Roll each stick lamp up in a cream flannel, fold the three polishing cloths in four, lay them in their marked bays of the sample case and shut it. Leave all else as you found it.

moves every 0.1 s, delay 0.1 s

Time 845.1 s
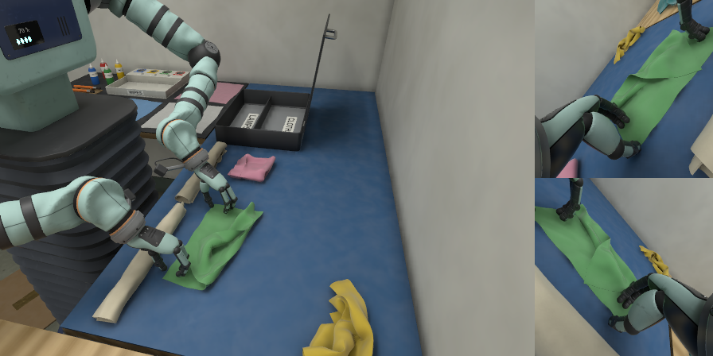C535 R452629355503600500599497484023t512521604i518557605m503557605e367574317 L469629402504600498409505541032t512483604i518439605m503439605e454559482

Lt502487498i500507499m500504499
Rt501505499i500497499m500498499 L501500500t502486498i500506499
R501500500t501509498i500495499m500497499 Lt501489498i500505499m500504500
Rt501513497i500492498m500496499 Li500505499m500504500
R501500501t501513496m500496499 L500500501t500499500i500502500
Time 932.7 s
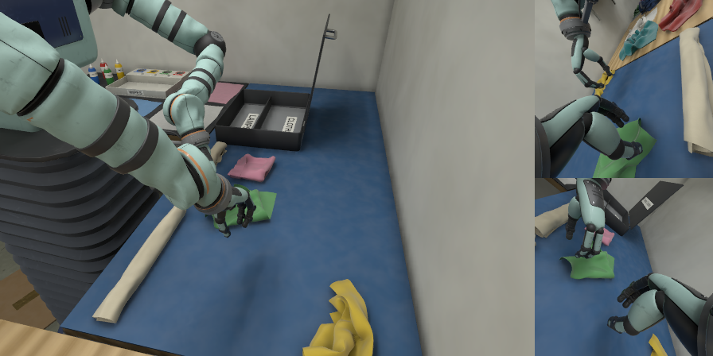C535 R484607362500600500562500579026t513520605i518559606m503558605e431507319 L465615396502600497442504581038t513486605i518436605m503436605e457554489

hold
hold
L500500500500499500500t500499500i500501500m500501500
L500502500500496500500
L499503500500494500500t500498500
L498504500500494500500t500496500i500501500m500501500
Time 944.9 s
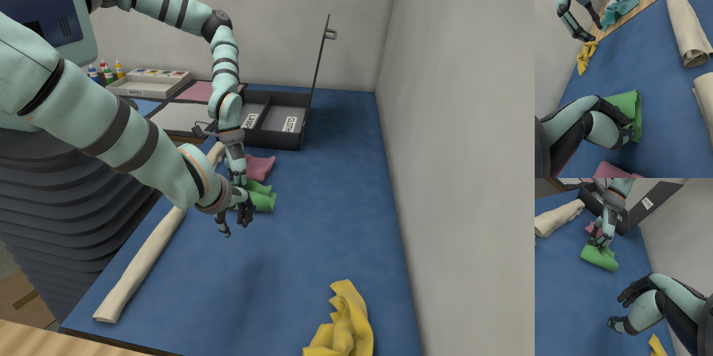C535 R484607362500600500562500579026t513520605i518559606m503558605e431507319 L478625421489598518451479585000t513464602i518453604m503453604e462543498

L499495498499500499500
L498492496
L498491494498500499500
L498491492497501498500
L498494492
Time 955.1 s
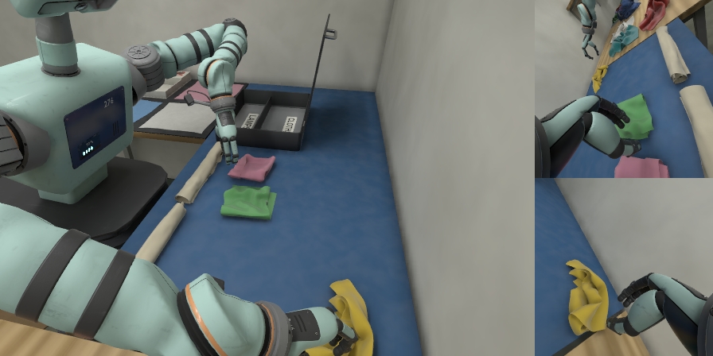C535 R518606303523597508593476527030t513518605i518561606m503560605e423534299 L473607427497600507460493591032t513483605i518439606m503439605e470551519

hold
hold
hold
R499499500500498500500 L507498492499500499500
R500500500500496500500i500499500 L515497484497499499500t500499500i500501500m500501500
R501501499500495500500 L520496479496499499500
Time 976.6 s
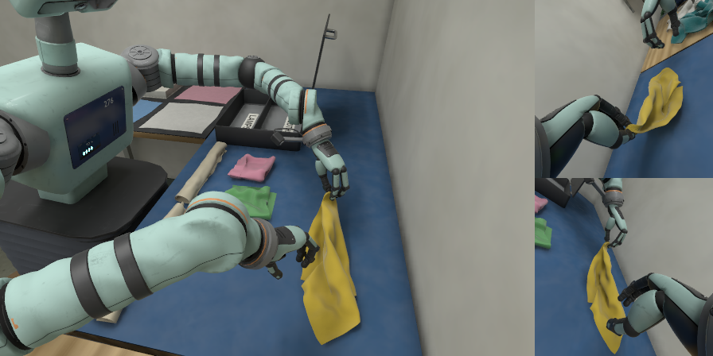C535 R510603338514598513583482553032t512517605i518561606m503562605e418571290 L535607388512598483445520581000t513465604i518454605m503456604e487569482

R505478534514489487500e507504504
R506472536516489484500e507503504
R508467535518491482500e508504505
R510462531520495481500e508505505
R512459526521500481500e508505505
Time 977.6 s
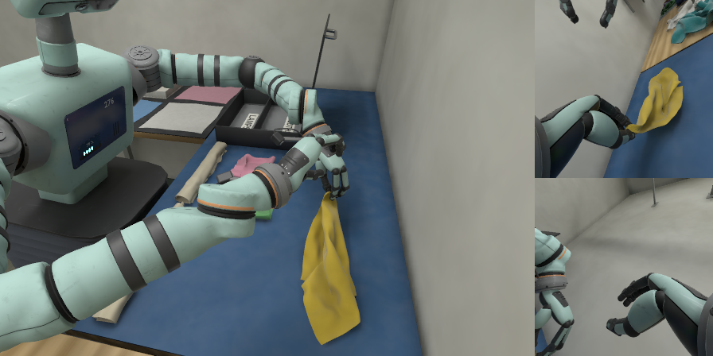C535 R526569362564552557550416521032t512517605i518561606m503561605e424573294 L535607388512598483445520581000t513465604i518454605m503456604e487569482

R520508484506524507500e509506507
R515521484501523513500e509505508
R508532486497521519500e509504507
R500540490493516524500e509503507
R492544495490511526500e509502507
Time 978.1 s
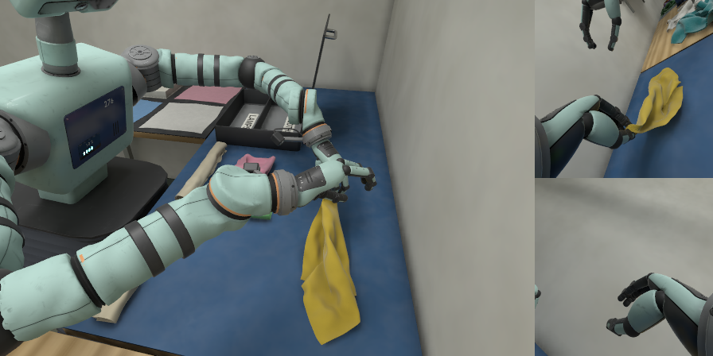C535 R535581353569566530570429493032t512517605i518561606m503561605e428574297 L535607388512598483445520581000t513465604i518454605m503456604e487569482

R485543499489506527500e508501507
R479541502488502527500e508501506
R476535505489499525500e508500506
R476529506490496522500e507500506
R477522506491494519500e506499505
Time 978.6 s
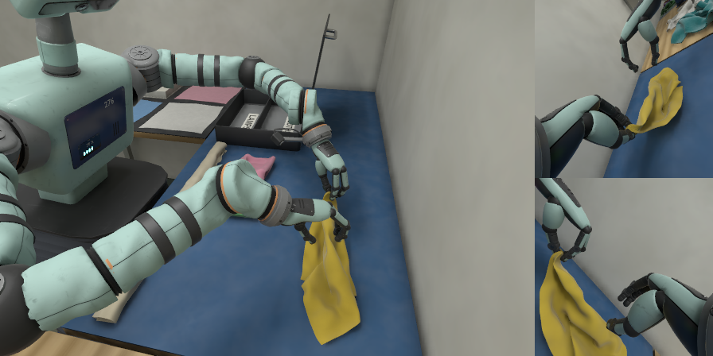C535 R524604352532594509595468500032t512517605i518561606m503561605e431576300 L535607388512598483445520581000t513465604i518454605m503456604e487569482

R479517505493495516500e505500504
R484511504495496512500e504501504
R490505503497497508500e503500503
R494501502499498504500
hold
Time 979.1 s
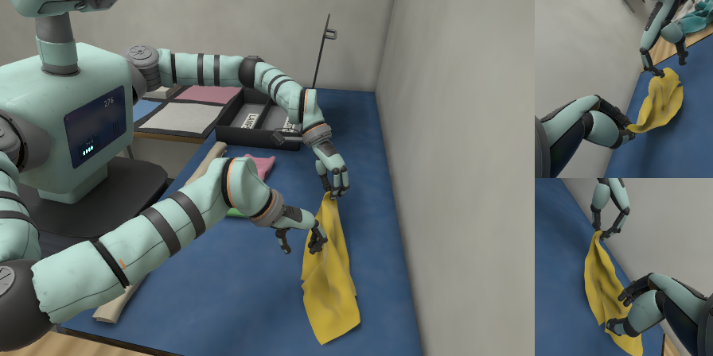C535 R515612354509600501599491510032t512517605i518561606m503561605e433575301 L535607388512598483445520581000t513465604i518454605m503456604e487569482

hold
hold
R502503502t500501500i500498500 L498497500500499500500
R504508503t500506499i500495499m500499500 L498496501500498500500
R505512503500500499500t500503500i500497500m500498500 L498495501500497500500
R505514503t500503500i500497500m500499500 L497495501500496500500
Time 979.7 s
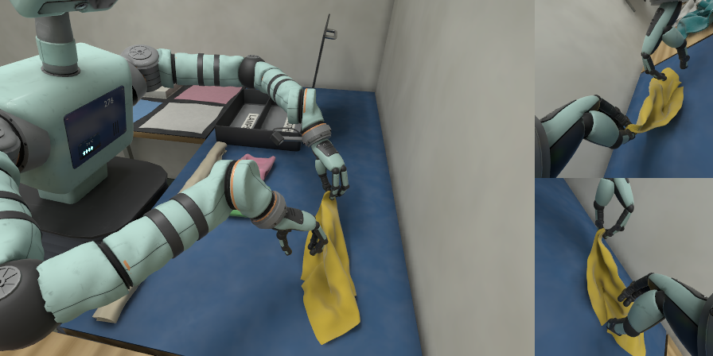C535 R516614355508600501599492510030t513518604i518559606m503561605e434576302 L535607388512598484444520580000t513465604i518454605m503456604e487569482

R504513503t501506499i500496499m500498499 L497495501500496500500
R503512503t500503500i500498500m500496500 L497494501501496500500
R502510502t500503499i500497499m500498500 L496493501501495501500
R501508502t500499501i500501501 L496493500500495501500
R500507501t500499500i500499500 L497494500500496500500
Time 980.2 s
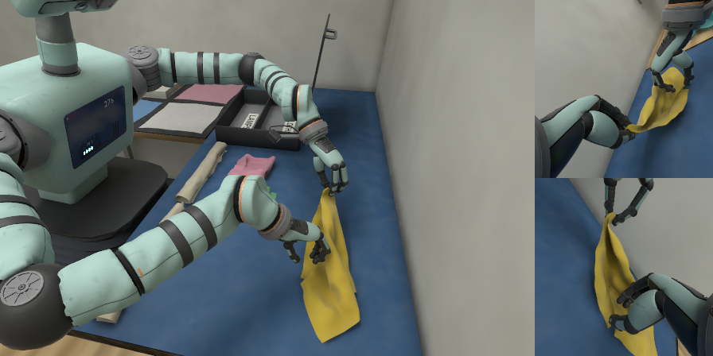C535 R519622356509600501599491510020t513524604i518555605m504558605e435581304 L534604388512598485437519575000t513465604i518454605m503456604e487567482

R500507501t500505499i500497499m500498499 L497494501501496500500e501494497
R500506501t500501500i500499500m500499500 L497494501501496500500e501493497
R500505501t500499500i500501500m500498500 L497495501501496500500
R500504501 L497495500500497501500
R500503501 L497496500500498501500
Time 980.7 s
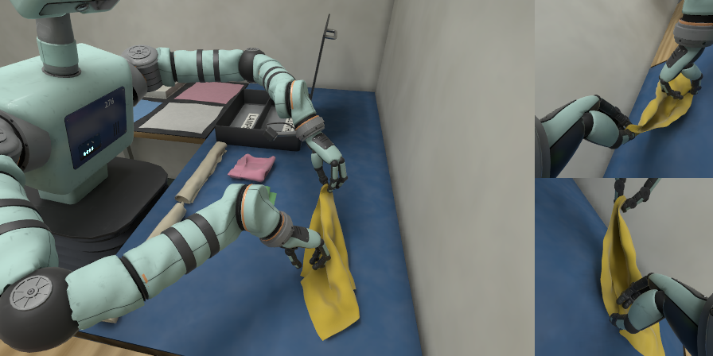C535 R519627356509600501599491510018t513525604i518554605m504557605e435584305 L533602388513598487431518570000t513465604i518454605m503456604e488564481

R499501501i500501500 L498497501
hold
hold
hold
R498498500502501500500 L498495498500498500500
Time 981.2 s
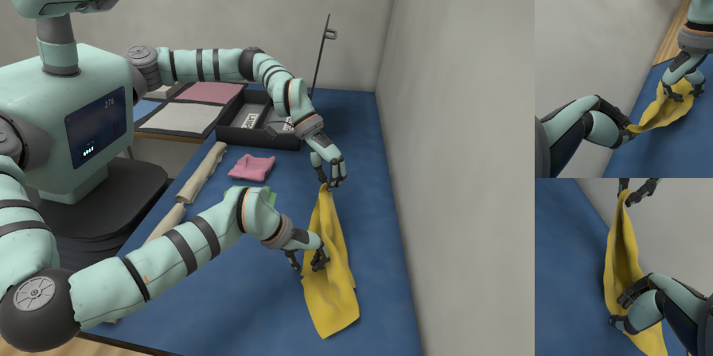C535 R520628356509600501599491510020t513523604i518555605m504556605e435585305 L532601388512598488430517569000t513465604i518454605m503456604e488563481

R497497500505502499500 L497491497
R496496500507502499500 L495488496500497499500
R496495501507502499500 L495487494500497499500
R496495500507502499500 L495486494500497500500
R496496500508503499500 L495486494500496500500
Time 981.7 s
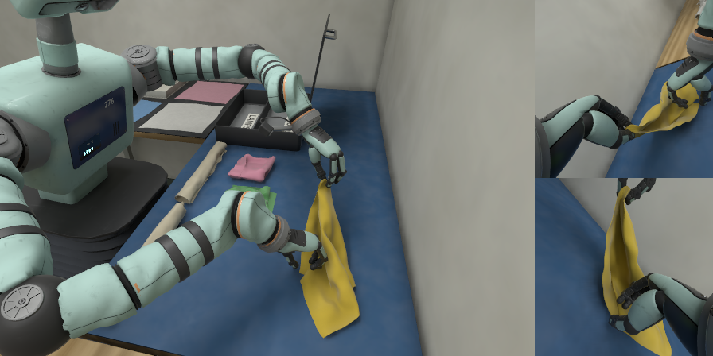C535 R518627357510599511599489506020t513523604i518556605m504556605e433586304 L531597386514598488427518566000t513465604i518454605m503456604e488561479

R496496501508503499500 L495486494500496500500
R496496500507502499500 L495487495500497500500
R497496500506502499500 L496489496500498500500
R497497501505501499500 L497491497500498500500
L498494499
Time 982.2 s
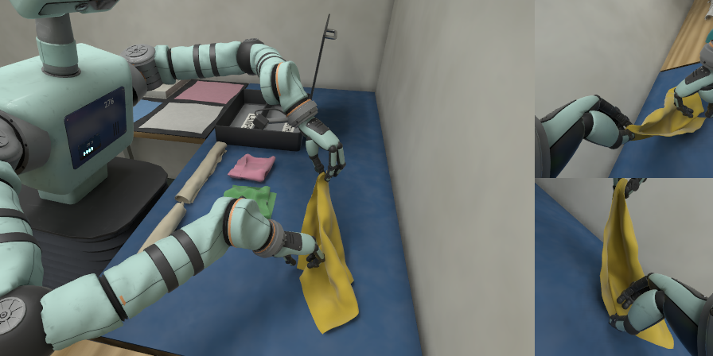C535 R517625357513596523599487500020t513523604i518556605m504556605e429587301 L529590383514598489423518561000t513465604i518454605m503456604e488556475

hold
hold
hold
R499498501500501499500t500501500i500499500
R498499503502502497500t500505499i500497499m500499500
R497499505503502494500t500499500i500501500m500501500
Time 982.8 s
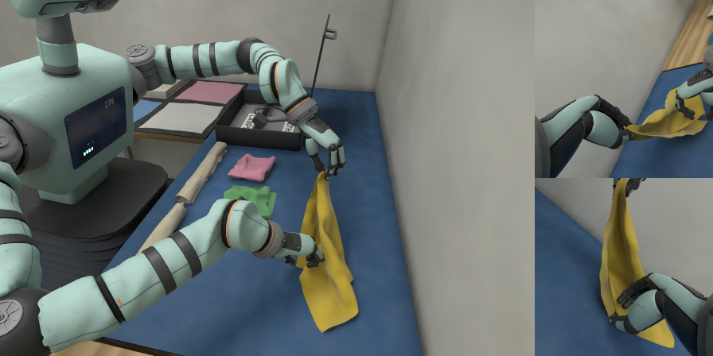C535 R517625357514596525599486499020t513523604i518555605m504556605e428588301 L529590382514598489422518561000t513465604i518454605m503456604e488556474

R496499505503502493500t500503500i500498500m500499500
R497499505503503493500t500498501i500501501m500500501
R498500506503503493500t500503500i500498500m500499500
R498501505503503494500t500500501i500499500m500499500
R499500504502503495500t500503499i500498499
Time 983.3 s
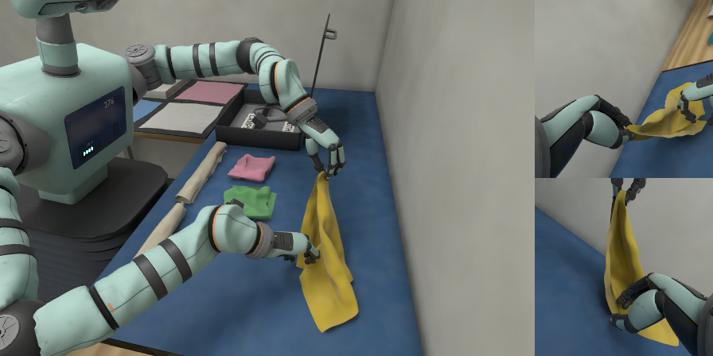C535 R516626359526592529596475493018t513525604i518554605m504555605e424594301 L529590382514598489422518561000t513465604i518454605m503456604e488556474

R500501504502502495500t501507498i500495499m500497499
R500503504502502495500t499500500i500500501m500499500
R500503504501502496500t500498501i500501501
R501502503501502497500
R501501502
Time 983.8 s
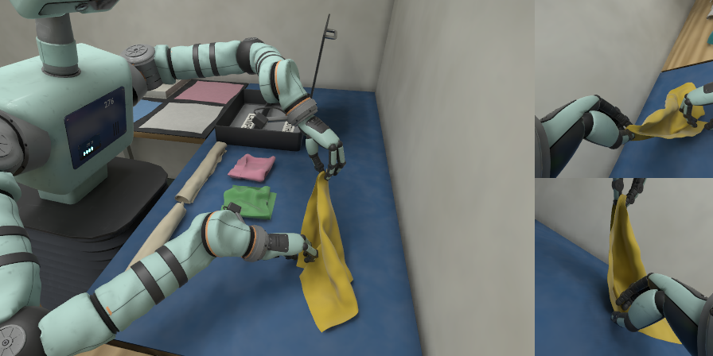C535 R517627361536588531593467488013t513527604i518552606m504553605e422601303 L529590382514598489422518561000t513465604i518454605m503456604e488556474

hold
R499499501500500499500
hold
hold
R500498500t500502499i500498499
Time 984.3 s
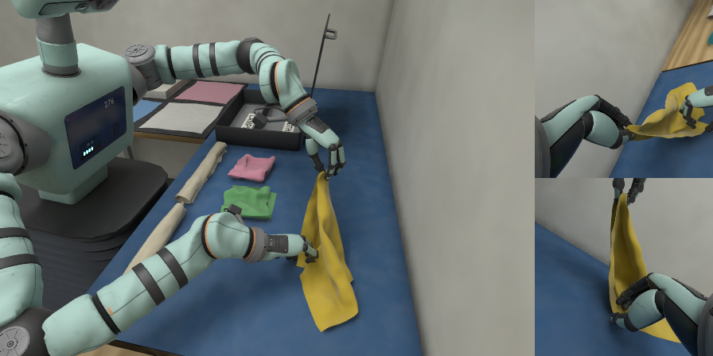C535 R517628362538587532593465487015t513526605i518553606m504553605e421603304 L529590382514598489422518561000t513465604i518454605m503456604e488556474

Rt500506499i500495499m500499500
R501499501t501511497i500493498m500497499
R502499501t501513496i500492497m500496498
Ri500494498m500496499
R500498501
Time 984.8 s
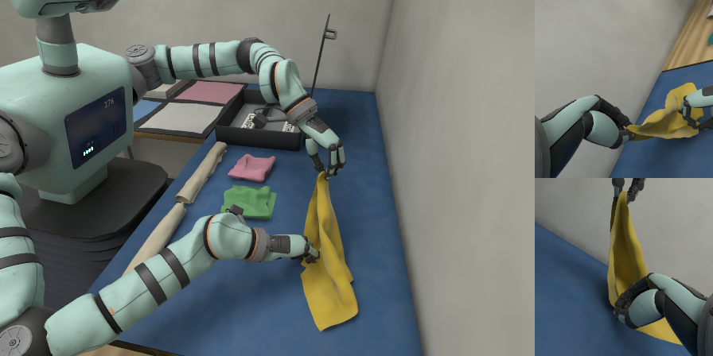C535 R518628362538587532593465487000t514536602i518546603m504550604e422603304 L529590382514598489422518561000t513465604i518454605m503456604e488556474

R500498501
Ri499496499m500499500
Rt501504499m500499500
hold
Ri500496499m500498500
Rt501504499
Ri500495498
Rt501505498
Rt501505498m500499499
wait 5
R498496499e502495499
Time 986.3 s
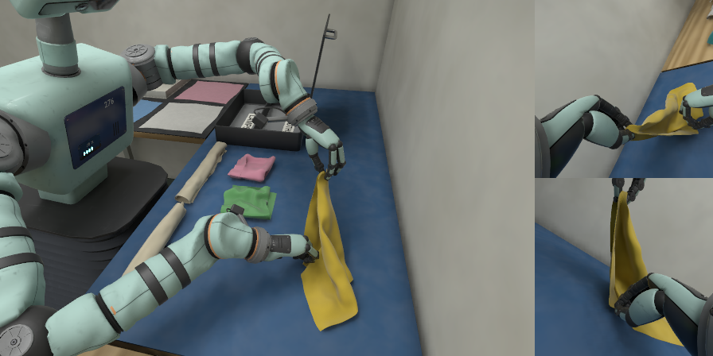C535 R519628362538587532593465487000t513539602i517544604m504546603e422603304 L529590382514598489422518561000t513465604i518454605m503456604e488556474

R496494498
R495492498
R494492498
R495492498
R496493498
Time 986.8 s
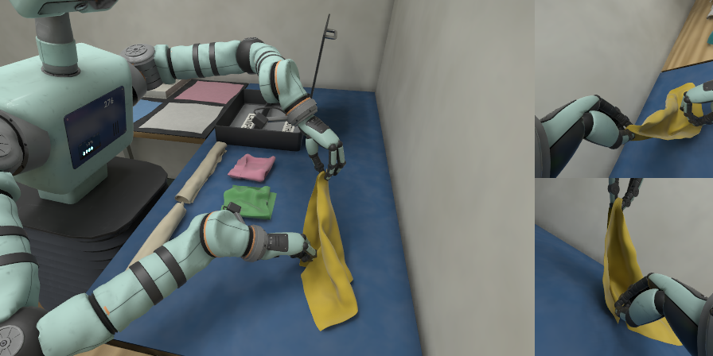C535 R517626361538587532593465487000t512539601i517545604m504546603e421600302 L529590382514598489422518561000t513465604i518454605m503456604e488556474

Rt500497503i500499501m500499502
hold
Ri500498501m500498502
R498498501t501492501i500505501m500505501
R496497501501503499500i500506500 L499497501
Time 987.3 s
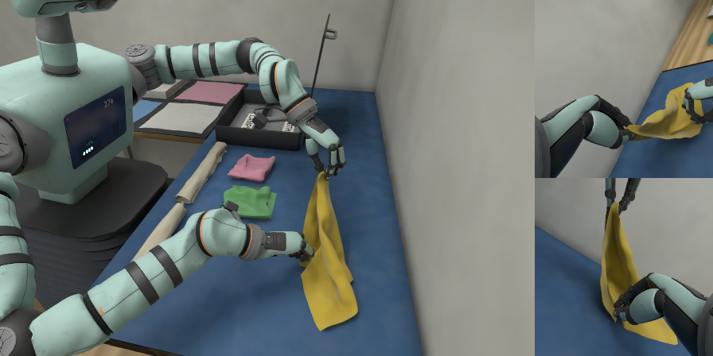C535 R516624360538587532593465487000t512536604i518545605m504545605e421600301 L529590382514598489422518561000t513465604i518454605m503456604e488556474

R494496501502505499500t501496500i500503500m500503500
R493496503502506499500t500494500i500506500m500505500 L499496502
R493496503503507498500t500497500i500502500m500502500 L499496502500499500500
R493495502503507498500t500493500i500507500m500507500 L499496502
R494497502503507498500 L499495502
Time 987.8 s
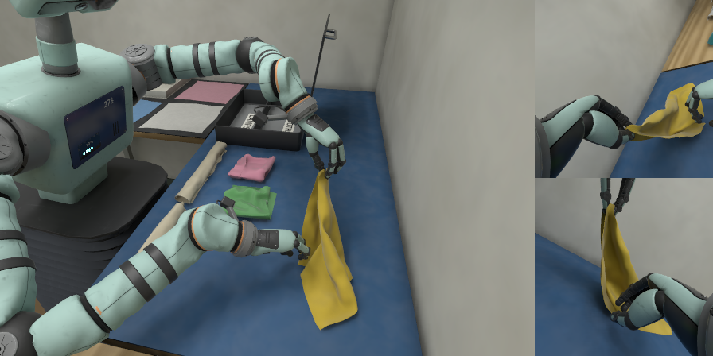C535 R514623360542585531590464477011t513528605i518552606m504552606e418604302 L529589383514598489422517560000t513465604i518454605m503456604e488555474

R496497501503508497500 L499495502
R497498502504509497500 L499495502
R497498502504509497500t500499500 L499495503500499500500
R497498503504509497500 L499495503
R498498503504510497500 L498495502
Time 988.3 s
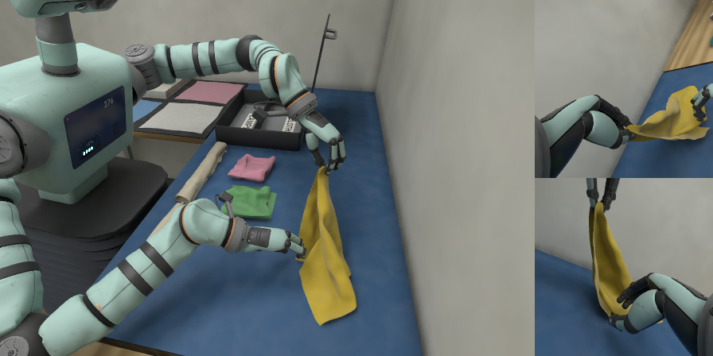C535 R512622361551581530584462461021t513523605i518557606m504557606e416612307 L529587383514598490422517560000t513465604i518454605m503456604e488554475

R498498503504510497500e501514515 L498495502
R498498504504510497500 L499495502500499500500
R499499500500500500500 L499500500500500500500
hold
L499499500
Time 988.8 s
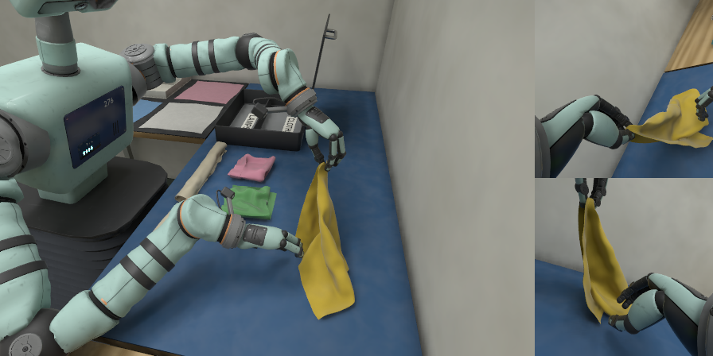C535 R512622361556578528578461451022t513522605i518557606m504557606e416616311 L529586384514598490421517559000t513465604i518454605m503456604e488553475

hold
hold
hold
Re503495497
Re504491494
Re504490494
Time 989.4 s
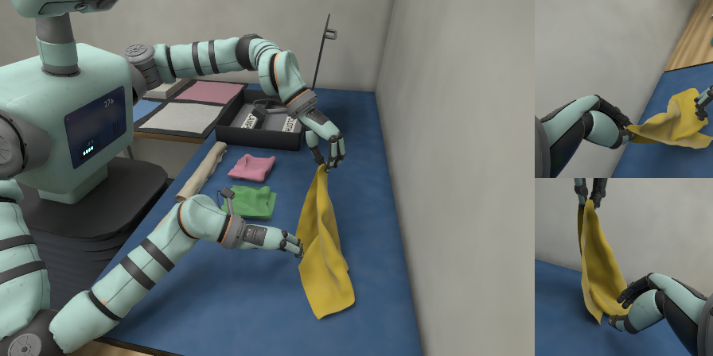C535 R512622361556578528578461451022t513522605i518557606m504557606e416616311 L529586384514598490421517559000t513465604i518454605m503456604e488554475

R499497500
hold
hold
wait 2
R499498501e507484490
Re514466481
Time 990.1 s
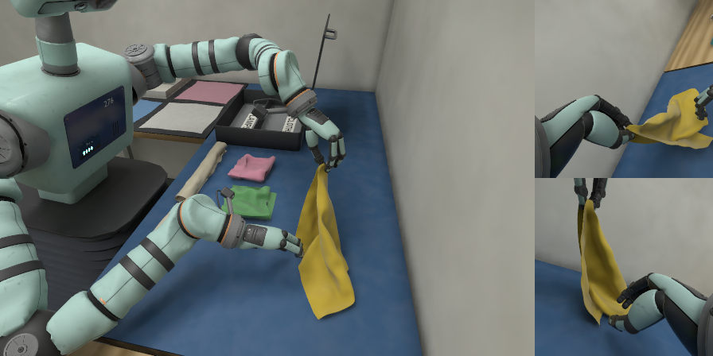C535 R512621361556578528578461451022t513522605i518557606m504557606e417613309 L529586384514598490421517559000t513465604i518454605m503456604e488553475

Re517458481
Re517456484
Re517456489
Re517457493
Re517458497
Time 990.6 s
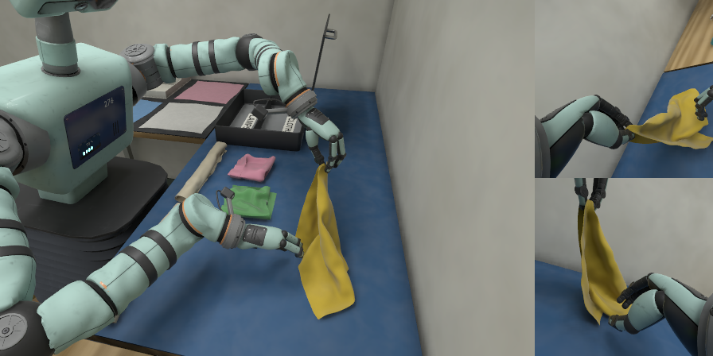C535 R512622361556578528578461451022t513522605i518557606m504557606e425592300 L529586384514598490421517559000t513465604i518454605m503456604e488553475

Re516462500
Re510476502
hold
hold
hold
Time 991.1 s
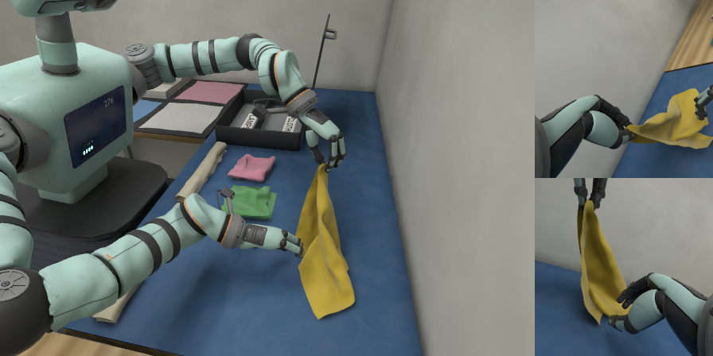C535 R512621361556578528578461451022t513522605i518557606m504557606e430577299 L529586384514598490421517559000t513465604i518454605m503456604e487553475

hold
R496496497501498501500t500499500 L496491500500499500500
R492492494502497501500i500501500m500501500 L493484498500497500500
R489489492503496501500 L491479497500496500500
R487488491504495502500t500499500 L490477496500496500500
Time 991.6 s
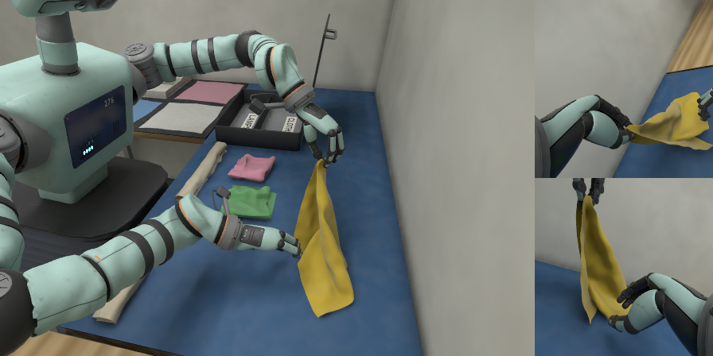C535 R510620359554578532580463453023t512522605i518557606m504557606e428575297 L527582383514599490420517557000t512465604i518454605m503456604e487551474

R487487489505494502500 L490475496500495500500
R486487488505493502500t500499500i500501500m500501500 L489474496500495500500
R485486488505493503500 L488474496500495500500
R485485487505493503500t500499500 L487475496500495500500
R484485487505493502500e476479490 L486476497500495500500
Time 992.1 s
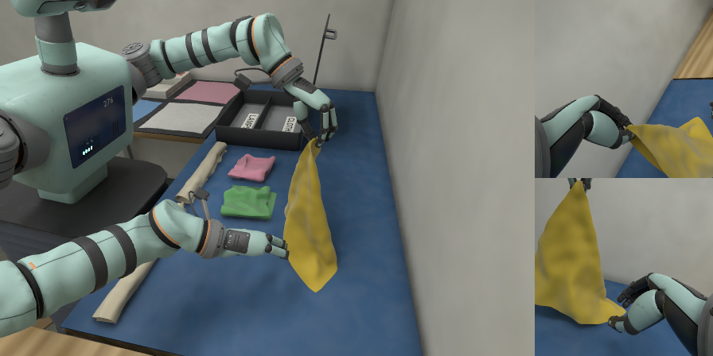C535 R502613353546577545587471460025t512521605i518558606m503558606e417566290 L522569380515599491415517549000t512465604i518454605m503456604e485542470

R484485487506493502500t500499500i500501500m500501500 L484476497500495500500
R484485488506492503500 L481475496500494500500
R485486488505492503500t500498500 L478475496500494500500
R486486488505493503500 L477475496500494500500
R486487489505494503500i500501500m500501500 L477476496500495500500
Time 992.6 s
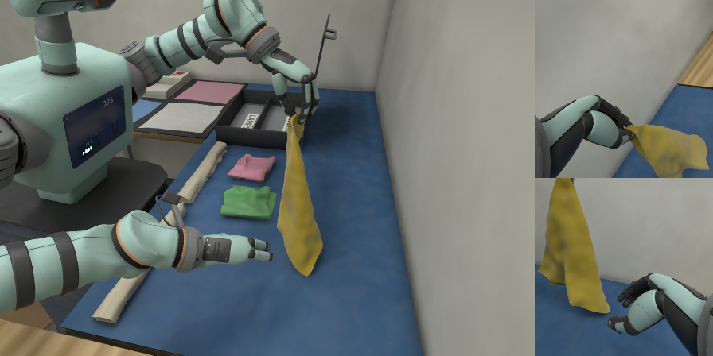C535 R493606346535573558593479470027t512520604i518559606m503559606e402555285 L512556378516598493410517540000t512465604i518454605m503456604e481531465

R487488491504494502500 L478477496500495500500
R489489492504495502500 L479479497500495500500
R491491493503496502500 L482482498500496500500
R492492495502496501500 L486486499500497500500
L492492500
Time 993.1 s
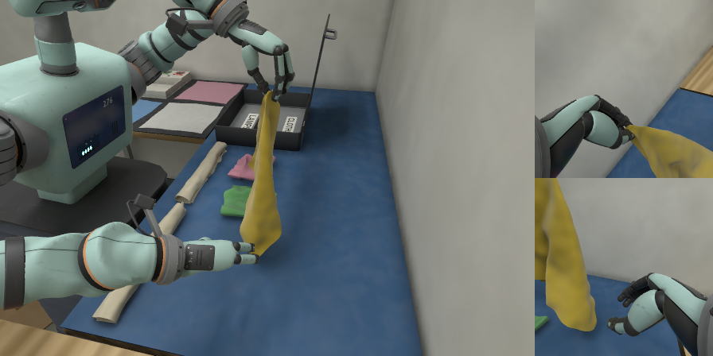C535 R487600341527570567596485477029t512519604i518560606m503560606e393547285 L501545375516598494407517532000t512465603i518454605m503456604e475520460

hold
hold
hold
R499498501
hold
